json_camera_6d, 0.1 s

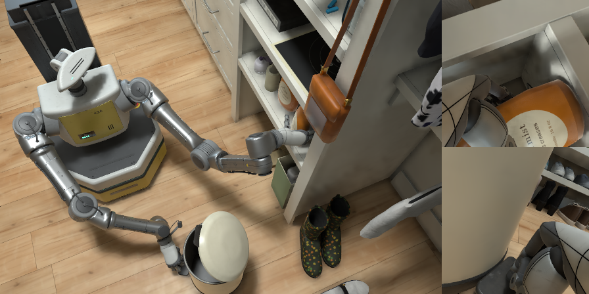R -175 538 1748, 30 60 74, 21 72 -66, 0, tips 23 48 87, 19 50 134, 6 47 80, -11 43 72. L 300 -85 1418, 37 -62 69, -92 -33 20, 103, tips 9 8 134, 25 -111 135, 6 -111 135, -11 -111 131. Camera 1823, -1 -49 -87
{"right": {"position": [-0.175, 0.538, 1.748], "rotation": [0.931, -0.354, -0.092, 0.209, 0.720, -0.662], "gripper": 0.000, "thumb": [0.023, 0.048, 0.087], "index": [0.019, 0.050, 0.134], "middle": [0.006, 0.047, 0.080], "ring": [-0.011, 0.043, 0.072]}, "left": {"position": [0.300, -0.085, 1.418], "rotation": [-0.108, 0.714, 0.691, -0.922, -0.332, 0.199], "gripper": 0.103, "thumb": [0.009, 0.008, 0.134], "index": [0.025, -0.111, 0.135], "middle": [0.006, -0.111, 0.135], "ring": [-0.011, -0.111, 0.131]}}

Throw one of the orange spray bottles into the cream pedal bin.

{"right": {"position": [-0.176, 0.545, 1.764], "rotation": [0.932, -0.351, -0.091, 0.209, 0.725, -0.656], "gripper": 0.000, "thumb": [0.023, 0.048, 0.087], "index": [0.018, 0.051, 0.135], "middle": [0.006, 0.047, 0.080], "ring": [-0.011, 0.043, 0.071]}, "left": {"position": [0.303, -0.090, 1.423], "rotation": [-0.086, 0.722, 0.686, -0.951, -0.266, 0.160], "gripper": 0.103, "thumb": [0.009, 0.008, 0.133], "index": [0.025, -0.111, 0.135], "middle": [0.006, -0.111, 0.135], "ring": [-0.011, -0.111, 0.131]}}
